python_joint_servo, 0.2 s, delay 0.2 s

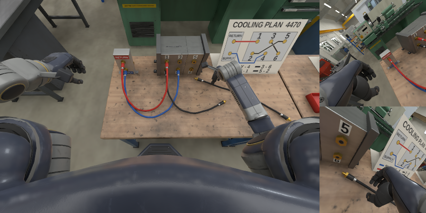R joints 65 42 -81 93 14 -73 49, 527 -320 928, 0 0 -100, 89 -45 0, 26, tips 15 27 124, 21 67 126, 4 68 125, -13 68 121, -28 70 110. L joints 104 95 -82 137 68 -53 44, 383 300 1154, 20 0 -98, -98 -1 -20, 26, tips 15 -26 124, 21 -67 125, 4 -67 125, -13 -68 121, -27 -70 109. Torso joints 683. Base. Head 0 66. Camera 92 0 1521, 41 0 -91, 0 -100 0
right.servo_j([1.134, 0.734, -1.418, 1.625, 0.251, -1.278, 0.864])
right.gripper.move(0.026)
right.move_thumb(0.015, 0.027, 0.124)
right.move_index(0.021, 0.067, 0.126)
right.move_middle(0.004, 0.068, 0.125)
right.move_ring(-0.013, 0.068, 0.121)
right.move_little(-0.028, 0.070, 0.110)
left.servo_j([1.816, 1.656, -1.425, 2.388, 1.188, -0.925, 0.768])
left.gripper.move(0.026)
left.move_thumb(0.015, -0.026, 0.124)
left.move_index(0.021, -0.067, 0.125)
left.move_middle(0.004, -0.067, 0.125)
left.move_ring(-0.013, -0.068, 0.121)
left.move_little(-0.027, -0.070, 0.109)
torso.move(0.683)
base.move(0.000, 0.000, 0.000)
head.move(0.000, 1.150)

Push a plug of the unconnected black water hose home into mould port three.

right.servo_j([0.941, 0.748, -1.376, 1.577, 0.209, -1.335, 0.984])
right.move_index(0.021, 0.068, 0.125)
right.move_ring(-0.012, 0.068, 0.121)
right.move_little(-0.028, 0.070, 0.109)
left.servo_j([1.818, 1.655, -1.427, 2.390, 1.186, -0.924, 0.768])
left.move_ring(-0.012, -0.068, 0.121)
head.move(0.001, 1.149)
